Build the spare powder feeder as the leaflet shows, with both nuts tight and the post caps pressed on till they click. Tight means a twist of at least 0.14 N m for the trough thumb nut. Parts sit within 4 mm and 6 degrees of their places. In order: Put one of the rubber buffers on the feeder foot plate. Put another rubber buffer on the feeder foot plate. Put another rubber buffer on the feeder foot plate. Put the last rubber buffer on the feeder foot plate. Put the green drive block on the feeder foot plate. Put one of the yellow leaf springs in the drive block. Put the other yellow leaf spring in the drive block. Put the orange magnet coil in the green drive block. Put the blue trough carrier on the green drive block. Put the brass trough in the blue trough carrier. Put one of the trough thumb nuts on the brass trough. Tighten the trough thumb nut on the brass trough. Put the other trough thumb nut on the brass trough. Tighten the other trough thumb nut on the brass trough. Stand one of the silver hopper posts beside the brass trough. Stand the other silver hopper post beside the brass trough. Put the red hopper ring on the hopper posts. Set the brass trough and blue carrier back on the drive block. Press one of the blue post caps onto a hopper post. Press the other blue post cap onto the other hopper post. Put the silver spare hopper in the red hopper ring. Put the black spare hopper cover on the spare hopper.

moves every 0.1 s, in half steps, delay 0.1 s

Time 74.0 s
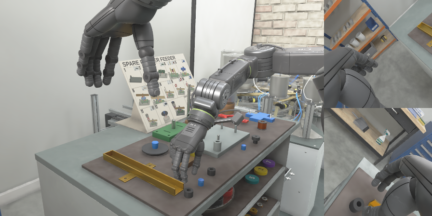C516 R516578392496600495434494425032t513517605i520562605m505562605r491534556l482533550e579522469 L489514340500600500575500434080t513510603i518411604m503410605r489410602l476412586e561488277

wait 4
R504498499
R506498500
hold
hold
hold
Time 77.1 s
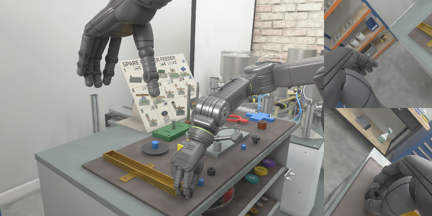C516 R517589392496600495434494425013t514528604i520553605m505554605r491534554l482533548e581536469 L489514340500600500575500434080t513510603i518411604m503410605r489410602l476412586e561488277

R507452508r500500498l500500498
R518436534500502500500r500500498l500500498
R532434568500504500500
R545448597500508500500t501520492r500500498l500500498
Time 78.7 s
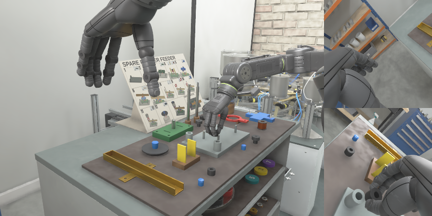C516 R543574451495600496424493436013t513527604i520553605m505553605r492534548l482534543e629526502 L489514340500600500575500434080t513510603i518411604m503410605r489410602l476412586e561488277

R520516540
R509516516
hold
R502504499502502499500
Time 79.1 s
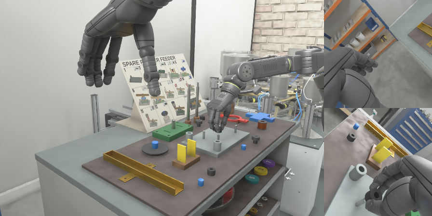C516 R547576461495600496423494437013t513527604i519552605m505553605r492535547l481535542e636527503 L489514340500600500575500434080t513510603i518411604m503410605r489410602l476412586e561488277

hold
hold
R502498499500500500500
R502498499499500498500
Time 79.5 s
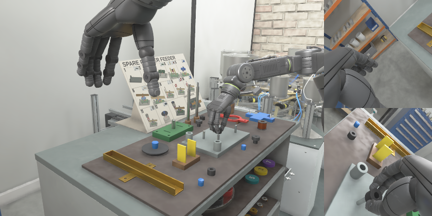C516 R547576461495600497422494437013t512527604i519552605m505553605r492535547l481535542e636527503 L489514340500600500575500434080t513510603i518411604m503410605r489410602l476412586e561488277

R501500496499500496500
R503502495499500496500
R503504495
R502506499
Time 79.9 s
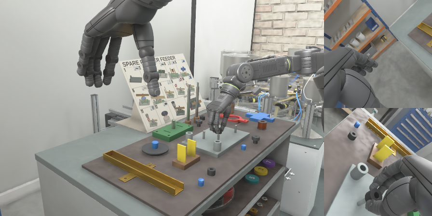C516 R547577460497600496422495437013t512527604i519552605m505553605r492535547l481535542e635527502 L489514340500600500575500434080t513510603i518411604m503410605r489410602l476412586e561488277

R502510499
R502512499
R502514499
R502516499
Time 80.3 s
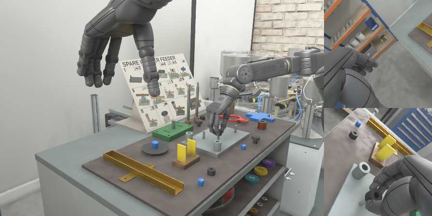C516 R547578460497600496422495437013t512527604i519552605m505553605r492535547l481535542e635528502 L489514340500600500575500434080t513510603i518411604m503410605r489410602l476412586e561488277

R502522499e500504500
R502526499
R502528499
R502526499
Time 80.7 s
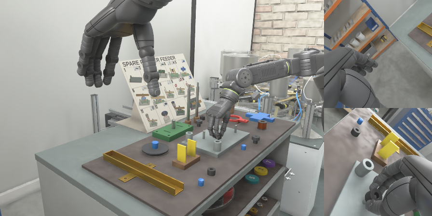C516 R547582460497600496422495437013t512527604i519552605m505553605r492535547l481535542e634529502 L489514340500600500575500434080t513510603i518411604m503410605r489410602l476412586e561488277

R502520499
R502514499
hold
hold
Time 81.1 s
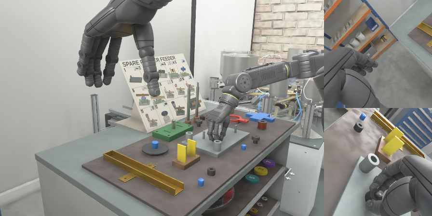C516 R547585460497600496422495437013t512527604i519552605m505553605r492535547l481535542e634530502 L489514340500600500575500434080t513510603i518411604m503410605r489410602l476412586e561488277

hold
R502498499t501511497i500496499m500495498
Rt501500500i500500501m500499500
Rt500499500i500501500m500501500
Rt500499500i500502500m500501500
Rt500499500m500502500
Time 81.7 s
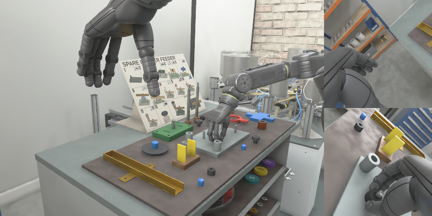C516 R547585460497600496422495437017t512524605i520554605m505555605r492535547l481535542e634530502 L489514340500600500575500434080t513510603i518411604m503410605r489410602l476412586e561488277

R504494501t500498500i500503500m500503500
R502470501t500491500i500507500m500508500r500500503l500499503
R502444508498502501500t500493500m500506500r500499503l500499502
R500424535500512500500m500503500r500499506l501498505
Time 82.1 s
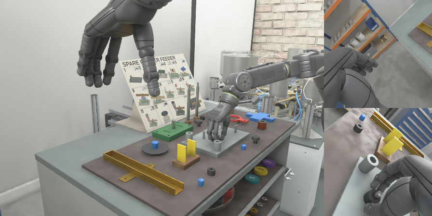C516 R547583460497600496422495437027t512519605i520559605m505560605r492535548l481534544e634529502 L489514340500600500575500434080t513510603i518411604m503410605r489410602l476412586e561488277

R500416571500526500500l501499502
R500416600500536500500r500500502
R498418615501542502500r500500502l500500501e539454505
R498418621501544502500e532456503
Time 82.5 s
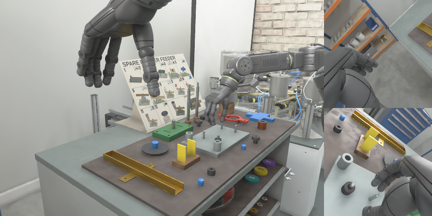C516 R547570471497600496414495449032t512517605i520561605m505562605r492534553l482533547e638524503 L489514340500600500575500434080t513510603i518411604m503410605r489410602l476412586e561488277

R498420621501544502500
R498420621502544501500r500500502l500500501
R498420621502544501500l500500501
R498420621502544499500l500500501
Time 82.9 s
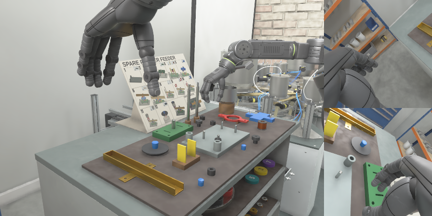C516 R546557491495600497404495471032t512517605i520561605m505562605r492534555l482533548e644518503 L489514340500600500575500434080t513510603i518411604m503410605r489410602l476412586e561488277

R498418621502544499500l501500502
R498420621502544501500
R498424621502544501500
R498444621502544501500
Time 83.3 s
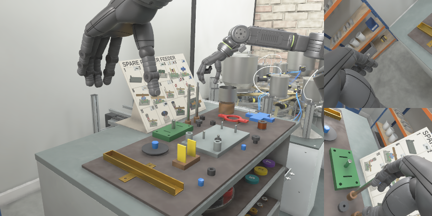C516 R545544511495600499400495496032t512517605i520561605m505562605r492534556l482533550e644513503 L489514340500600500575500434080t513510603i518411604m503410605r489410602l476412586e561488277

R498472615502542501500e479484498
R497530584502532501500e485502500
R500584550502520501500
R500626521
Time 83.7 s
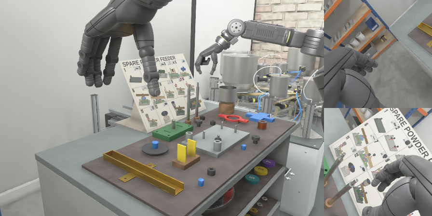C516 R545544529494600500402494518032t512517605i520561605m505562605r492534556l483533550e641511503 L489514340500600500575500434080t513510603i518411604m503410605r489410602l476412586e561488277

R502642506
R502642501
R504634499e498550499
R504610499e495538497
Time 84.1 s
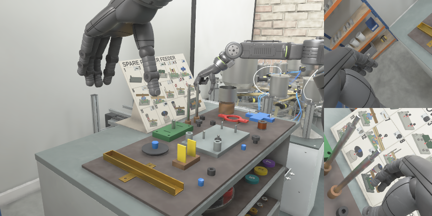C516 R545564530494600501402494519032t512517605i520561605m505562605r492534556l483533550e641518503 L489514340500600500575500434080t513510603i518411604m503410605r489410602l476412586e561488277

R503582497
R503548497
R501524498
hold
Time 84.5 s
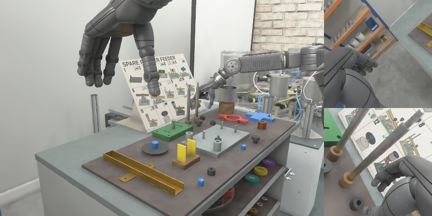C516 R545577530494600501402494519032t512517605i520561605m505562605r492534556l483533550e640524503 L489514340500600500575500434080t513510603i518411604m503410605r489410602l476412586e561487277

hold
hold
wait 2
R502514499
R501530498
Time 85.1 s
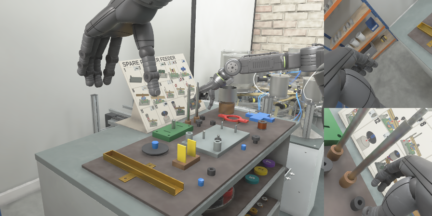C516 R545578530494600501402494519032t512517605i520561605m505562605r492534556l483533550e640524503 L489514340500600500575500434080t513510603i518411604m503410605r489410602l476412586e561487277

R499544498
R500548500
R500544500
R502538499
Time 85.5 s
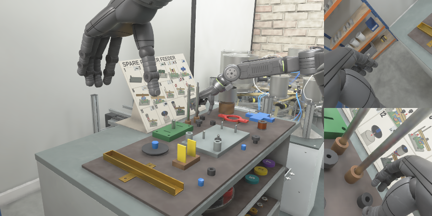C516 R544585530494600501402494519032t512517605i520561605m505562605r492534556l483533550e639527503 L489514340500600500575500434080t513510603i518411604m503410605r489410602l476412586e561487277

R501524498
hold
hold
R502500499
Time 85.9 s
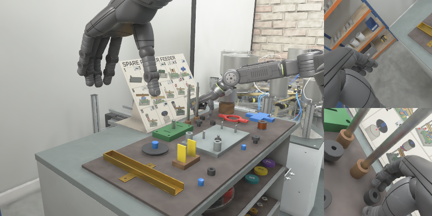C516 R544589530494600501402494519032t512517605i520561605m505562605r492534556l483533550e638529502 L489514340500600500575500434080t513510603i518411604m503410605r489410602l476412586e561487277

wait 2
R502500499t500507500i500494500m500494500
R502502499t500512500i500489500m500489500
Rt500504499i500497500m500497500
Rt501510497i499496498m500496498r500500498l500500499
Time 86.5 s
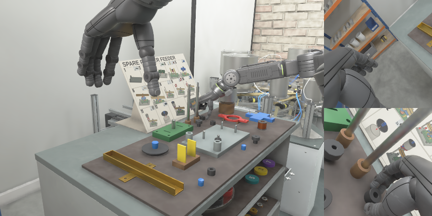C516 R544589530494600501402494519018t512524605i520554606m505554606r492534556l483533550e638529502 L489514340500600500575500434080t513510603i518411604m503410605r489410602l476412586e561487277

Rt501504499i500497499m500498499r500500499
Rt501512497i499492498m500493498r500500498
Rt502519494i499488497m499490497r500500497l500500498
R502494499t502522492i498488497m499489496
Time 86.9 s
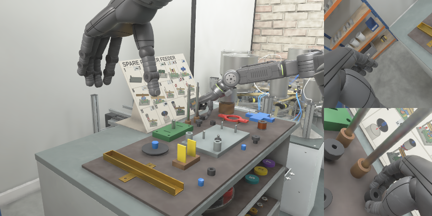C516 R544589530494600501402494519014t513526604i520553605m505553605r492534554l482533549e638529502 L489514340500600500575500434080t513510603i518411604m503410605r489410602l476412586e561487277

R502474499l500500498
R502446499r500500498l500500498
R502410499i498489496r500500498
R500384500r500500498l501501498e510450505
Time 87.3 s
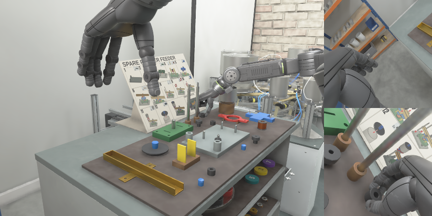C516 R544582530494600501402494519013t513527604i520553605m504552605r492534551l482533546e639527503 L489514340500600500575500434080t513510603i518411604m503410605r489410602l476412586e561487277

R502366499e508444506
R502360499r500500498l500501498e504440505
R501358498
R501358498
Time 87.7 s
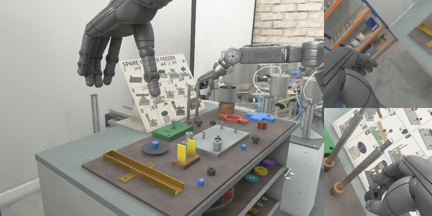C516 R544561530494600501402493519013t512527604i520552605m504552605r492534549l482534544e641518503 L489514340500600500575500434080t513510603i518411604m503410605r489410602l476412586e561487277

R503358495r499501499l500501499
R506370486
R517424458
R527488430
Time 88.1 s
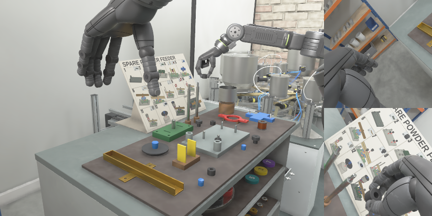C516 R545540528493600501402493519013t512527604i520552605m504552605r491535548l482535543e641511503 L489514340500600500575500434080t513510603i518411604m503410605r489410602l476412586e561487277

R534548411r500501499e554506499
R537582406e556516498
R537596406e551526498
R535602404e543532498
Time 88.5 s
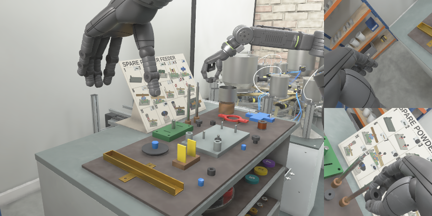C516 R550550514494600502402493520013t512527604i520552605m504552605r491535547l482535543e650513503 L489514340500600500575500434080t513510603i518411604m503410605r489410602l476412586e561487277

R535604404
R535602406
R534594415
R529584427
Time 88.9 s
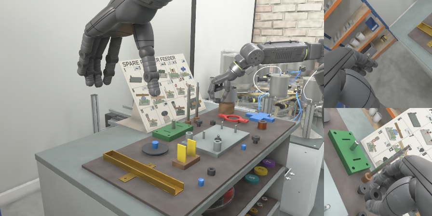C516 R555566499494600502402493520013t512527604i520552605m504552605r491535547l482535543e655518502 L489514340500600500575500434080t513510603i518411604m503410605r489410602l476412586e561487277

R519566451
R511548472
R505526488
R503512495
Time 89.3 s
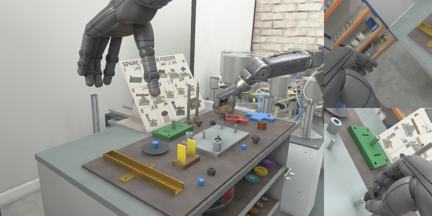C516 R557576492494600501402494519013t512527604i520552605m504552605r491535547l482535543e656522502 L489514340500600500575500434080t513510603i518411604m503410605r489410602l476412586e561487277

hold
hold
hold
R500504500498500499500t501521492i498489496r500501500
R500508500
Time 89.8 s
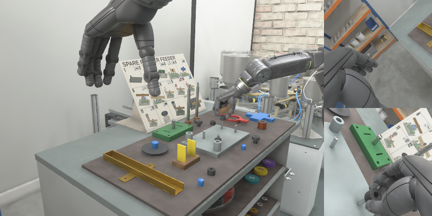C516 R558576492494600501402494519013t512527604i520552605m504552605r491535547l482535543e656522502 L489514340500600500575500434080t513510603i518411604m503410605r489410602l476412586e561487277

R500512500496500501500
R500512500498500501500
R502514499
R502514499
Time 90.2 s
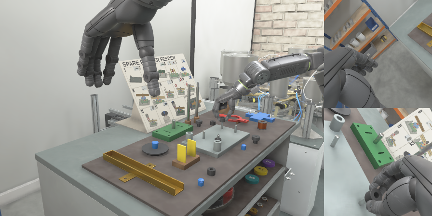C516 R557578492494600499402494519013t512527604i520552605m504552605r492536547l482535543e656523502 L489514340500600500575500434080t513510603i518411604m503410605r489410602l476412586e561487277

R502520499
R502524499
R502528499
R502528499
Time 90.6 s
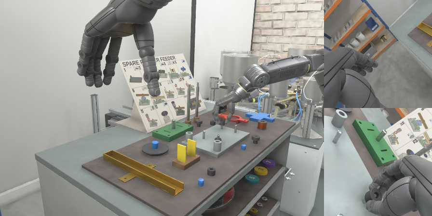C516 R557582492494600499402494519013t511527604i520552605m504552605r492536547l482535543e655525502 L489514340500600500575500434080t513510603i518411604m503410605r489410602l476412586e561487277

R502522499
R502516499
hold
R502504499
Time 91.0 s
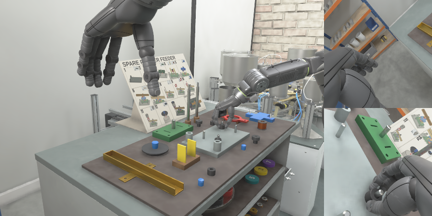C516 R557585492494600499402494519013t511527604i520552605m504552605r492536547l482535543e655526502 L489514340500600500575500434080t513510603i518411604m503410605r489410602l476412586e561487277

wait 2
R502500499t501511497i499494498m500495498
R502498499t500501500i500500501m500499500
Rt500499500i500501500m500501500
Rt500499500i500501500m500502500
Rt500498499i500502499m500502499
R502494499t500498500i500503500m500503500
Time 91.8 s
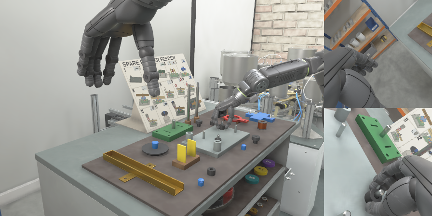C516 R557585492494600499402494519018t511524604i520554605m504555605r492536547l482535543e655526502 L489514340500600500575500434080t513510603i518411604m503410605r489410602l476412586e561487277

R502472499t501492500i500508500m500508500r500498502l500498502e501482502
R501448496t501493500m501506500r500498503l500499502
R494434471500496500500t501495500i500504500m501504500r500498506l500498504
R485436440500492500500l500500503
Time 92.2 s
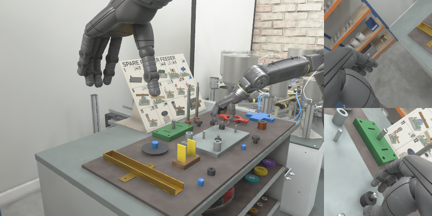C516 R557579491494600499402494519032t512517604i520562605m505561605r492534551l482534546e655523502 L489514340500600500575500434080t513510603i518411604m503410605r489410602l476412586e561487277

R475456405500488500500l500500502
R468476384500486500500r500500502l500500501
R464492371500482500500r500500502l500500501
R463498365500482500500l500500501e406512500
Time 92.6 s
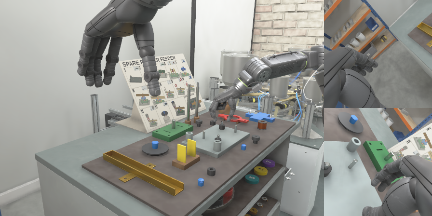C516 R552574475494600499401494512032t512517604i520562605m505561605r492534554l481533548e646523503 L489514340500600500575500434080t513510603i518411604m503410605r489410602l476412586e561487277

R462500363501482502500l501500501e396512495
R462500363501482502500l501499502
R462502363501482502500l500500501
R463500365500482500500l500500501
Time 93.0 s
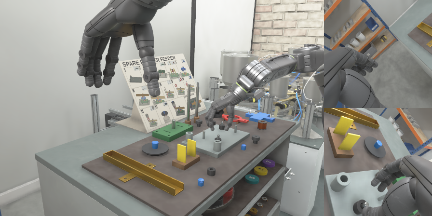C516 R545574453494600500400494502032t512517604i520562605m505561605r492534555l482533550e629525502 L489514340500600500575500434080t513510603i518411604m503410605r489410602l476412586e561487277

R465500364500482500500
R465500364500482500500e380516454
R465500366501482502500e381514443
R465502373501482502500e391514440
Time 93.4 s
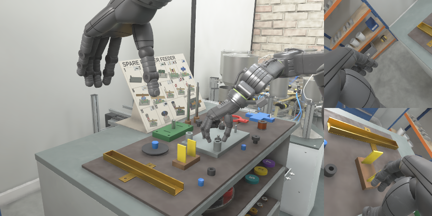C516 R539574431494600500400494492032t512517604i520562605m505561605r492534555l482533550e609528495 L489514340500600500575500434080t513510603i518411604m503410605r489410602l476412586e561487277

R475512399501486502500e415516445
R484520430500490500500
R494520464
R500512485
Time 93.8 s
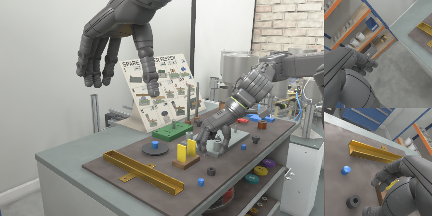C516 R535576418494600500401494486032t512517604i520562605m505561605r492534555l482533550e599530488 L489514340500600500575500434080t513510603i518411604m503410605r489410602l476412586e561487277

hold
R502500499
hold
hold
hold
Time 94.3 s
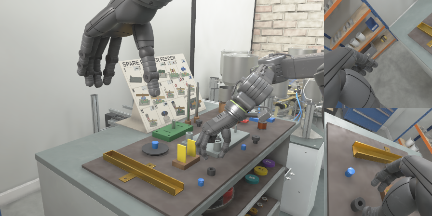C516 R535578416494600499401494485032t512517604i520562605m505561605r492534555l482533550e597531487 L489514340500600500575500434080t513510603i518411604m503410605r489410602l476412586e561487277

R502514501
R503530503
R503544503
R502548501
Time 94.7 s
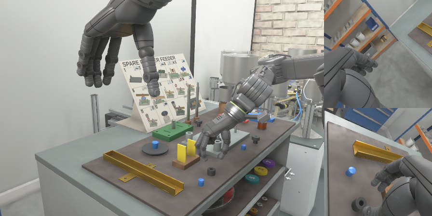C516 R535580417494600499401494485032t512517604i520562605m505561605r492534555l482533550e598534487 L489514340500600500575500434080t513510603i518411604m503410605r489410602l476412586e561487277

R502544501
R504538499
R502524501
hold
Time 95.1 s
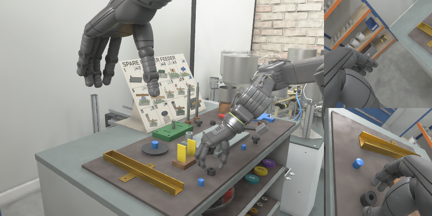C516 R535587417494600499401494485032t512517604i520562605m505561605r492534555l482533550e599538486 L489514340500600500575500434080t513510603i518411604m503410605r489410602l476412586e561487277

hold
hold
hold
R504500499t500506500i500494500m500495500
R504502499t500511500i500488500m500489500
